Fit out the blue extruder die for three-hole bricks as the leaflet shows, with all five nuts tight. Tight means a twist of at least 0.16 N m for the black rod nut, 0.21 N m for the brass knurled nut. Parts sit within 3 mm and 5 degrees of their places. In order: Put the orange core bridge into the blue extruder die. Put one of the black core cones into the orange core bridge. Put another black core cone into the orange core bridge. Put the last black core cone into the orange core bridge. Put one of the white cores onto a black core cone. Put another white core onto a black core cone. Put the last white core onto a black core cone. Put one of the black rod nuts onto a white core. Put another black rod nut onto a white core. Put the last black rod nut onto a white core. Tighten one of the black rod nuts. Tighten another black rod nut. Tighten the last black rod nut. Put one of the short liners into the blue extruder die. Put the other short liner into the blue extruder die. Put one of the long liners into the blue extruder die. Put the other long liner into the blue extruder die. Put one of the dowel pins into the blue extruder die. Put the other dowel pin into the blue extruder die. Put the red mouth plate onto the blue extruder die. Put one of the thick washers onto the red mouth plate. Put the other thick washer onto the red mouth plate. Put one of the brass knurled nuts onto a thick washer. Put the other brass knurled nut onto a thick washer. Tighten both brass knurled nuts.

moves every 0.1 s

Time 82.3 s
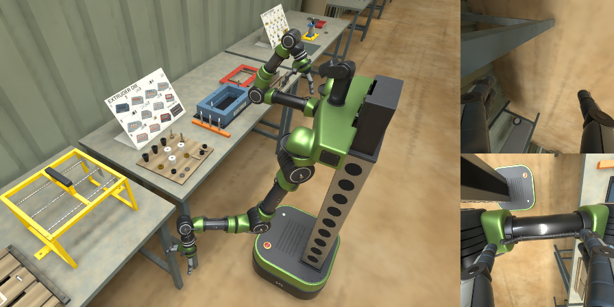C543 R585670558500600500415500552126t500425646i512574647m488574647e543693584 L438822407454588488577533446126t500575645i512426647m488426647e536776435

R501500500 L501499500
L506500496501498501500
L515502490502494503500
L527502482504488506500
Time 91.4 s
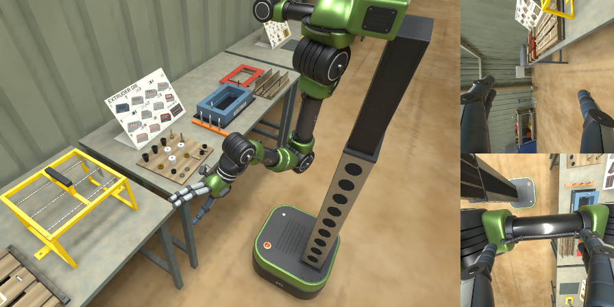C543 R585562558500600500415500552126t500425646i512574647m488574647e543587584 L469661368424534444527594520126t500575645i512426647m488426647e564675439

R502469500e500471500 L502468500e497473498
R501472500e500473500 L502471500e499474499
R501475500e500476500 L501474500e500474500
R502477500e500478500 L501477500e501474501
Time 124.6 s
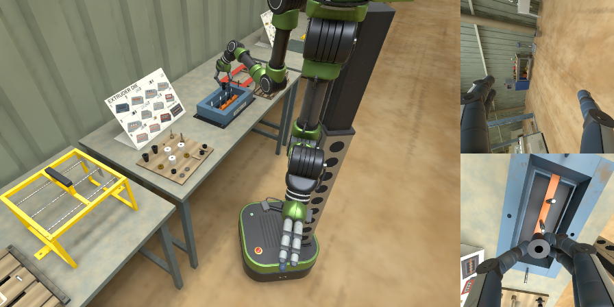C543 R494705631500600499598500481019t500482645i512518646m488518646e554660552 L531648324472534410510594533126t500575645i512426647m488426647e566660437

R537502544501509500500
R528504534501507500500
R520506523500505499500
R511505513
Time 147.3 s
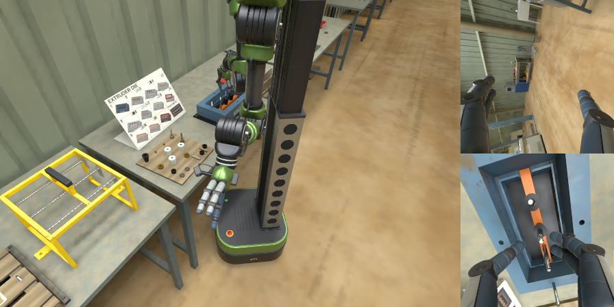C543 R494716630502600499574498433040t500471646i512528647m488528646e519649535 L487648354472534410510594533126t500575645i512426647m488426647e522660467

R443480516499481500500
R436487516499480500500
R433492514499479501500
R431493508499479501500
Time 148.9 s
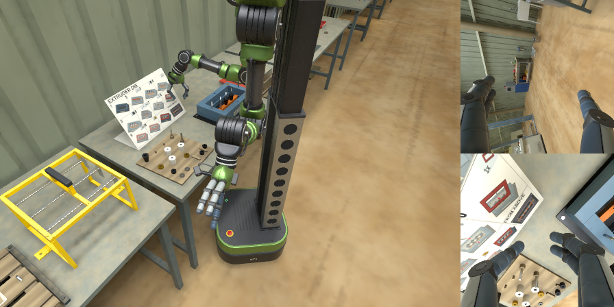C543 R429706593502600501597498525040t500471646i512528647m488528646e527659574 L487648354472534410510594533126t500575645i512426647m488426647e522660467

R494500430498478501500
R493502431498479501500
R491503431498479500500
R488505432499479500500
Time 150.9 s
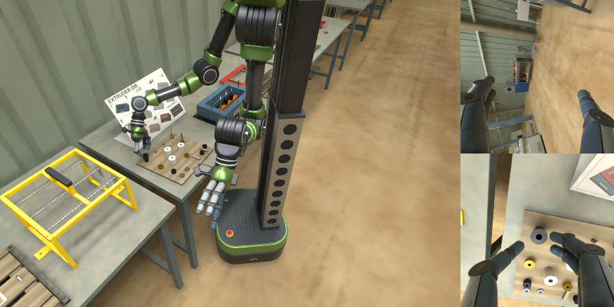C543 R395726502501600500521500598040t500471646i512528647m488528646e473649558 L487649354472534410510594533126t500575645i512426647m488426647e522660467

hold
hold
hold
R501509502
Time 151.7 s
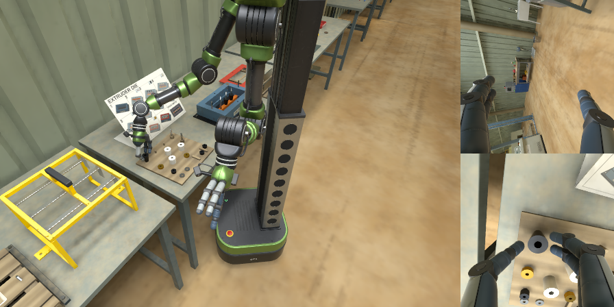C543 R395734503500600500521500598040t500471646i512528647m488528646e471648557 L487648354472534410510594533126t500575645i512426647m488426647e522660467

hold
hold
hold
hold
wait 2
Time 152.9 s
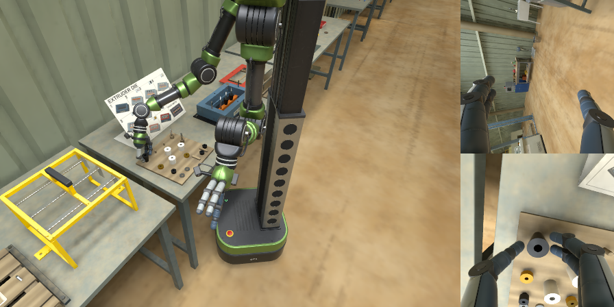C543 R395736503500600500521500598038t500472646i512527647m488527646e471648557 L487648354472534410510594533126t500575645i512426647m488426647e522660467

Rm500489500
Rt500504499i500497499m500497500
Rt500507497i500494498m500495499
R501499502t500512494i500491496m500493497
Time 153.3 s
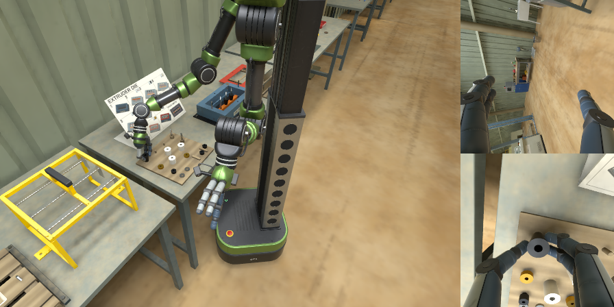C543 R395736503500600500521500598022t500480645i512520647m488519646e471648557 L487648354472534410510594533126t500575645i512426647m488426647e522660467

Ri500490497m500492497
Rt500511496i500489497m500491497
Rt500506499i500492498m500494498
hold
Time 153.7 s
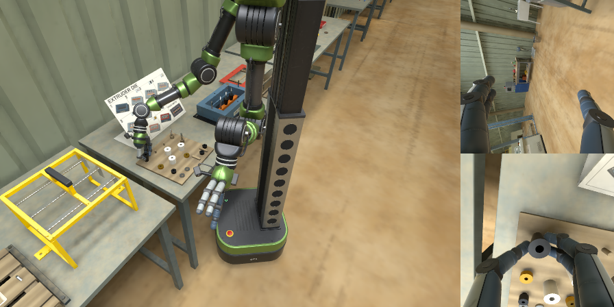C543 R395736503500600500521500598019t500482644i512519646m488518646e471648557 L487648354472534410510594533126t500575645i512426647m488426647e522660467

hold
Ri500493498
hold
R501493501
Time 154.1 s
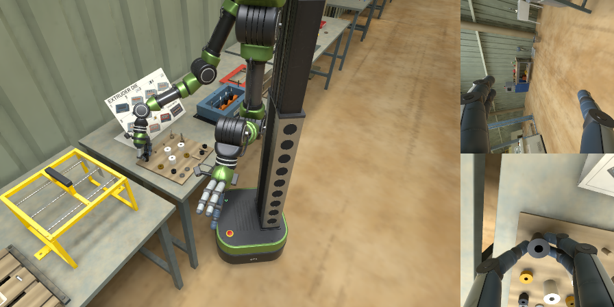C543 R395736503500600500521500598020t500482645i512519646m488518646e471648557 L487648354472534410510594533126t500575645i512426647m488426647e522660467

R501481501
R504467506499503500500
R508455516500508500500
R515453530500513500500t500509497i500492497m500494498
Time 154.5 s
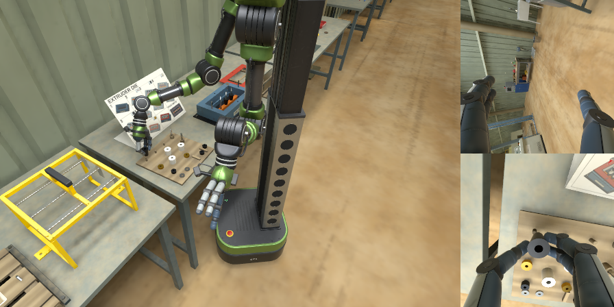C543 R397725505500600500526500597019t500482645i512519646m488518646e476651560 L487649354472534410510594533126t500575645i512426647m488426647e522660467

R521458544500516500500t500510496i500491497m500493498
R526467553500517500500t500511496i500490497m500492498
R529475559500517500500
R530480561500517499500m500492497
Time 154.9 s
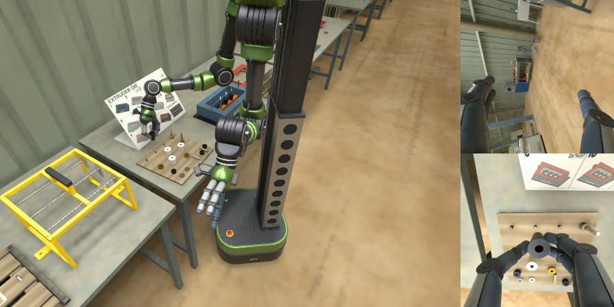C543 R405714522499600499544501590019t500482645i512519646m488518646e491658570 L487648354472534410510594533126t500575645i512426647m488426647e522660467

R531483562501517499500
R530483563501517499500
R530484563501517500500
R529484563501517500500
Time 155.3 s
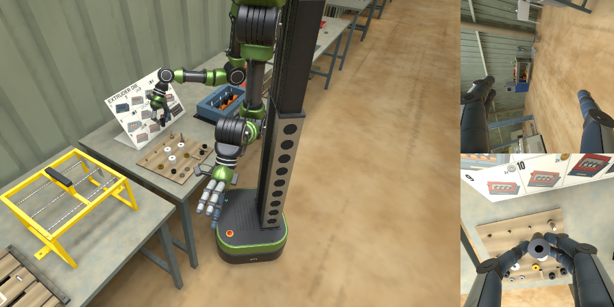C543 R415708543500600499561501579019t500482645i512519646m488518646e508660577 L487648354472534410510594533126t500575645i512426647m488426647e522660467

R527486564501517500500
R524487565500517500500
R520490567500517499500
R516493568501517499500
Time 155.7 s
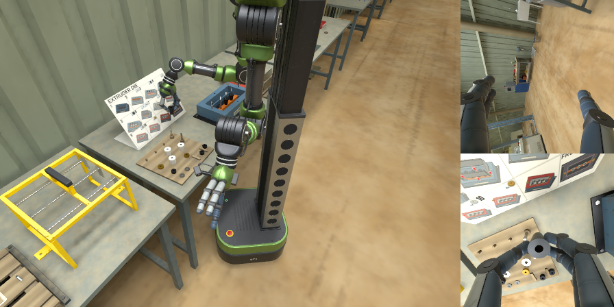C543 R423704565500600499575501566019t500482645i512519646m488518646e521660579 L487648354472534410510594533126t500575645i512426647m488426647e522660467

R511495570501517499500
R508497570501516500500
R507499571501517500500
R510500570501517500500
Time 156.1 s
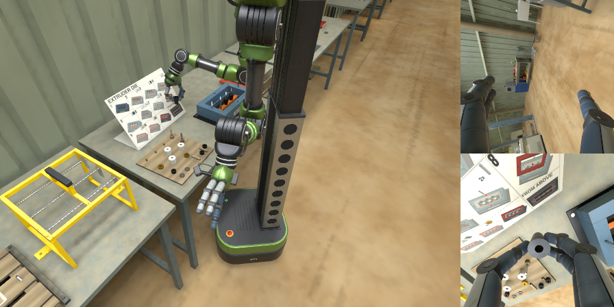C543 R426703588500600499587501550019t500482645i512519646m488518646e524659575 L487648354472534410510594533126t500575645i512426647m488426647e522660467

R514501570501517500500
R519500569501517500500
R523500568501517500500
R528500565501517499500
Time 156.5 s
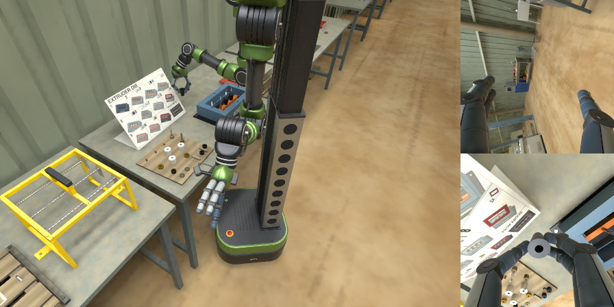C543 R433703610500600499595501532019t500482645i512519646m488518646e523659572 L487648354472534410510594533126t500575645i512426647m488426647e522660467

R534501561501517499500
R544501553501517499500
R554502540501517500500
R562502523501517500500
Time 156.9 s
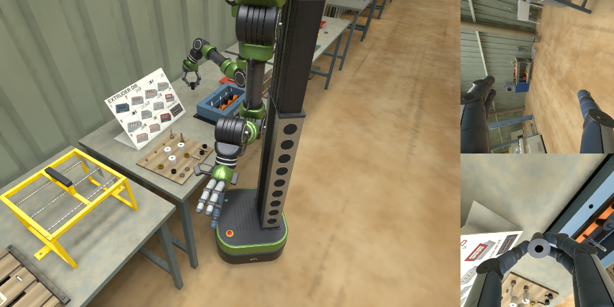C543 R445703626500600499599500515019t500482645i512519646m488518646e522659568 L487648354472534410510594533126t500575645i512426647m488426647e522660467

R566503504501516500500
R568503490501516499500
R567503481501517499500
R564503478501517499500
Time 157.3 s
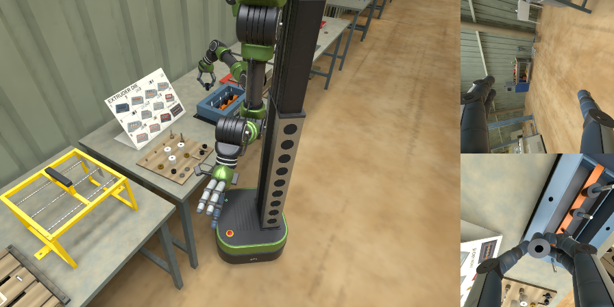C543 R470704623499600500600501493019t500482645i512519646m488518646e528654550 L487648354472534410510594533126t500575645i512426647m488426647e522660467

R559503478500515499500
R549505481500513499500
R536508486500510499500
R522509492
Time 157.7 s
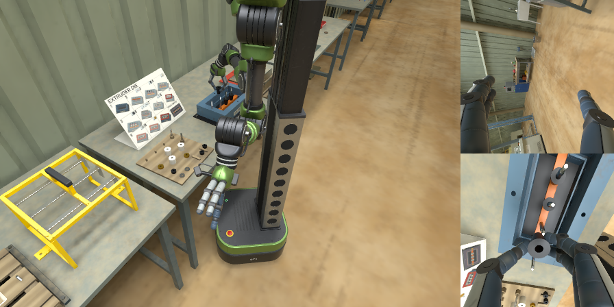C543 R485706617500600500598500479019t500482645i512519646m488518646e525647531 L487648354472534410510594533126t500575645i512426647m488426647e522660467

R511506497500503499500
hold
hold
hold
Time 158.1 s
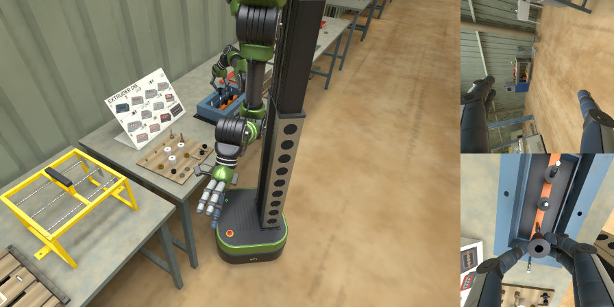C543 R487707616500600500597500477019t500482645i512519646m488518646e523645529 L487648354472534410510594533126t500575645i512426647m488426647e522660467

hold
R501500500
hold
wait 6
R501500501t500509497i500489496m500491497
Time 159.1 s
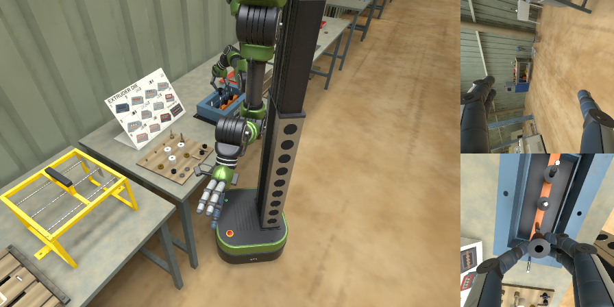C543 R487707616500600500597500477019t500482645i512519646m488518646e523645529 L487648354472534410510594533126t500575645i512426647m488426647e522660467

hold
hold
R499506502501500499500
R499512502502500497500
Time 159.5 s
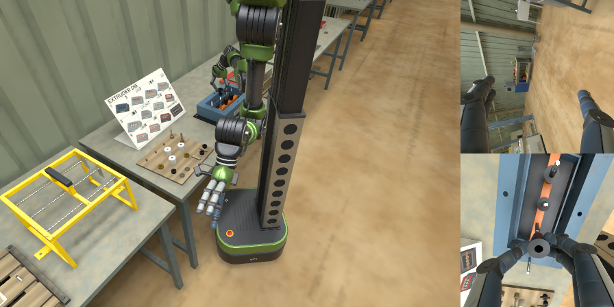C543 R487708616501600500597499477019t500482645i512518646m488517646e523645529 L487648354472534410510594533126t500575645i512426647m488426647e522660467

R499521501
R500527501
R500532500
R500533501
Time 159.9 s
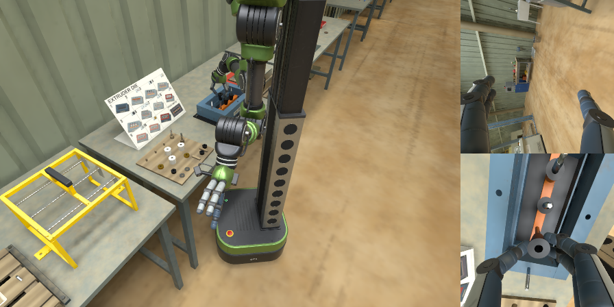C543 R487717616503600501597497477019t500482645i512518646m488517646e525646530 L487648354472534410510594533126t500575645i512426647m488426647e522660467

R500533500
R501532501
R501528501
R501524501
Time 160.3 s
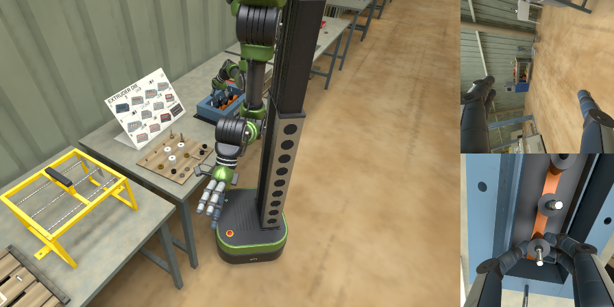C543 R487728616503600501597497477019t500482645i512518646m488517646e525647532 L487648354472534410510594533126t500575645i512426647m488426647e522660467

R501518501
R500513501
R500507501
hold
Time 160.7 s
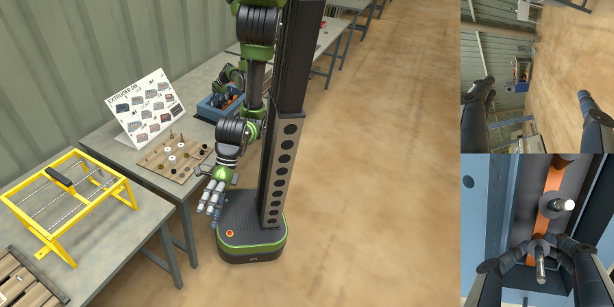C543 R487732616503600502597497477019t500482645i512518646m488517646e525648533 L487648354472534410510594533126t500575645i512426647m488426647e522660467

R501501501
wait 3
Rt500505499i500495499m500496499
Rt500499500i500499500m500499500
Rt500498500i500501500m500502500
Rt500497500i500503500m500503500
Rt500497500i500504500m500504500
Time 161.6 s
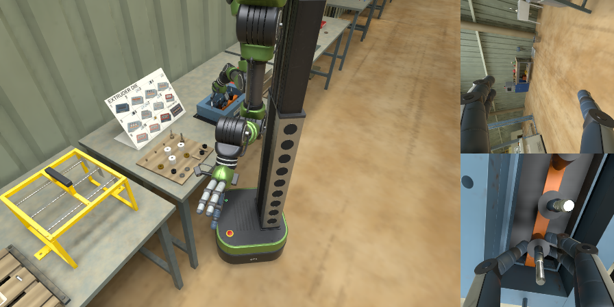C543 R487732616503600502597497477024t500479645i512520646m488520646e524648533 L487648354472534410510594533126t500575645i512426647m488426647e522660467

Rt500492500i500509500m500508500
Rt500492500m500508500
hold
hold
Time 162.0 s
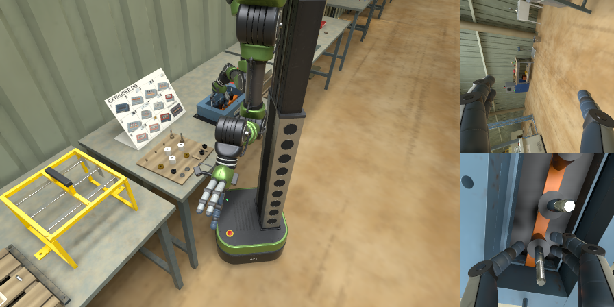C543 R487732616503600502597497477040t500471645i512528647m488528646e524648533 L487648354472534410510594533126t500575645i512426647m488426647e522660467

hold
R500494501m500501501
R500483501
R500468501
R501452500
